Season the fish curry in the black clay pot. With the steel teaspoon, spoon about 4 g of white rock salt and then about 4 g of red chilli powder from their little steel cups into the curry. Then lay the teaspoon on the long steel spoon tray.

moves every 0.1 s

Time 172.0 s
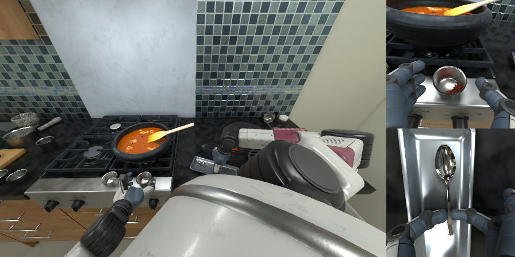C535 R529638363485598515527489596004t500486629i523587641m500508631r477587640e607564321 L445622333499541591600500501083t500551645i523450647m500450647r477450647e407603211

Rt500492500i500504497m500511500r500504497 L496478479e487494486
Rt500496500i500510493m500512500r500509494 L491481475499500500500e486494480
Ri500512492m500511499r500512492 L485485470498499500500
R500499500i500510492r500510493 L479490465498498500500
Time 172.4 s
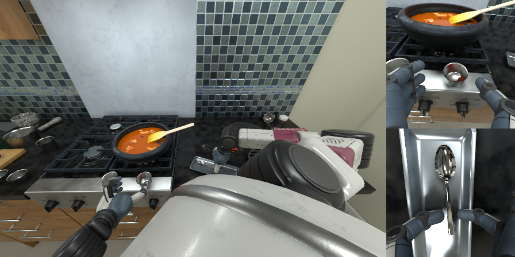C535 R529638363485598515527489596019t500482629i523597634m500518630r477597634e607564321 L441615321498542591600500502083t500551645i523450647m500450647r477450647e401600203

R500497500i500506495m500505500r500507495 L474493462498498500500
R500493500i500504497 L472495460498498500500e482486457
R499488500m500497501r500502498 L471496459497498500500e485485455
R498481501i500501499m500496501 L471496459497498500500e486481454
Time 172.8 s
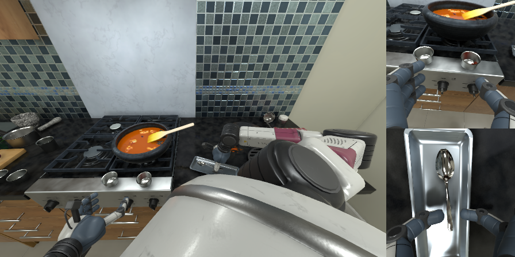C535 R528635363485598515527489596022t500481629i523602630m500521630r477602630e608564321 L430613306496545589600500505083t500551645i523450647m500450647r477450647e393594185

R496475501r500501499 L471495459497498499500e488477453
R495472501m500497500r500502498 L471495459497498499500e491475452
R495472501 L471496459497498500500e494474452
R496479501m500499500r500503497 L471496459497498500500e497471451
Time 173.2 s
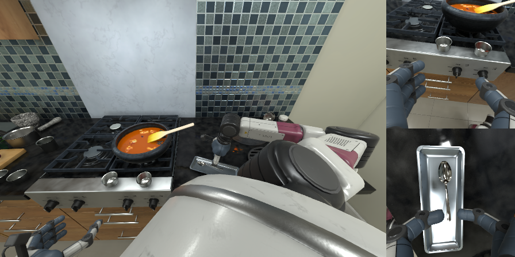C535 R526623364485598515527489596018t500481629i523602629m500517631r477600632e608563322 L416611286493549587600499508083t500551645i523450647m500450647r477450647e389583165

R497487500r500504496 L471495460497498500500e501469453
R498494500 L474495463497498500500e504470457
L477497468e506473463
R500500501 L484498477499499500500e506481474
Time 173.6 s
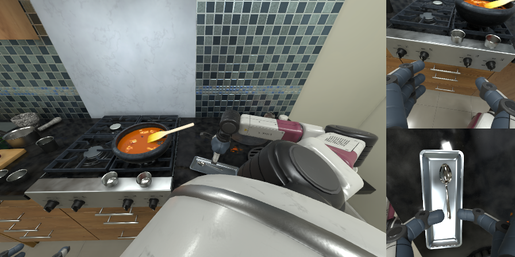C535 R526621364485598515527489596018t500482629i523602629m500517631r477600632e607562323 L406609271491552585599500511083t500551645i523450647m500450647r477450647e391571146

L490499486e504488485
L495499494499500500500e502495494
hold
hold
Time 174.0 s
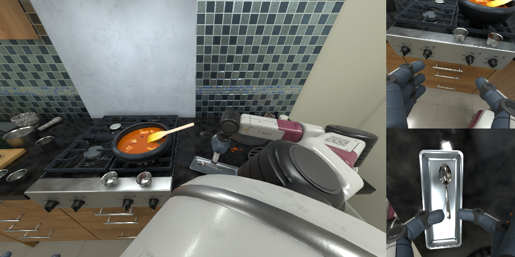C535 R526620364485598515527489596018t500482629i523602629m500517631r477600632e607562323 L404608268491553584599500511083t500551645i523450647m500450647r477450647e392568142

hold
hold
hold
hold
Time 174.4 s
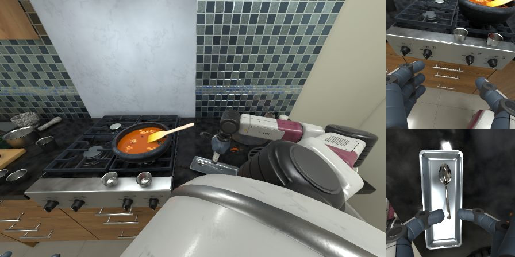C535 R526620364485598515527489596018t500482629i523602629m500517631r477600632e607562323 L404608268491553584599500511083t500551645i523450647m500450647r477450647e392568142

hold
hold
hold
hold
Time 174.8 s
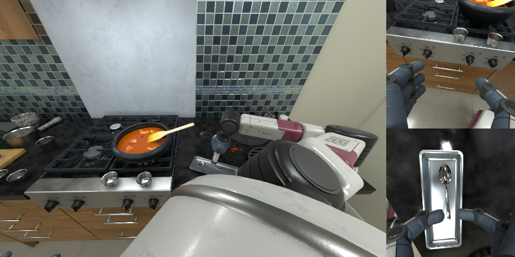C535 R526620364485598515527489596018t500482629i523602629m500517631r477600632e607562323 L404608268491553584599500511083t500551645i523450647m500450647r477450647e392568142

hold
hold
hold
hold
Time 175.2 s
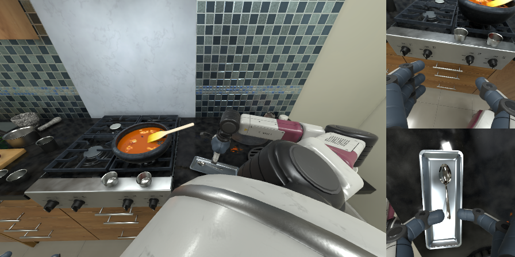C535 R526620364485598515527489596018t500482629i523602629m500517631r477600632e607562323 L404608268491553584599500511083t500551645i523450647m500450647r477450647e392568142

hold
hold
hold
hold
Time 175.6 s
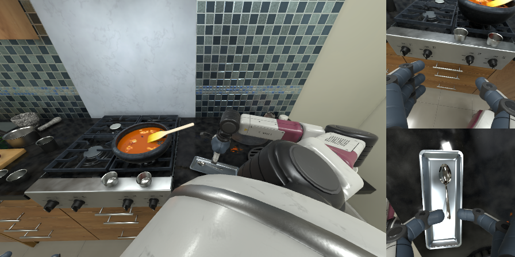C535 R526620364485598515527489596018t500482629i523602629m500517631r477600632e607562323 L404608268491553584599500511083t500551645i523450647m500450647r477450647e392568142

hold
hold
hold
hold
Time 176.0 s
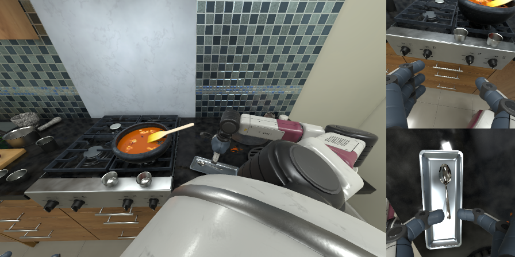C535 R526620364485598515527489596018t500482629i523602629m500517631r477600632e607562323 L404608268491553584599500511083t500551645i523450647m500450647r477450647e392568142

hold
hold
hold
hold
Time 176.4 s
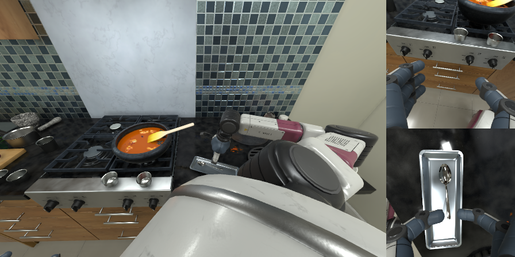C535 R526620364485598515527489596018t500482629i523602629m500517631r477600632e607562323 L404608268491553584599500511083t500551645i523450647m500450647r477450647e392568142

hold
hold
hold
hold
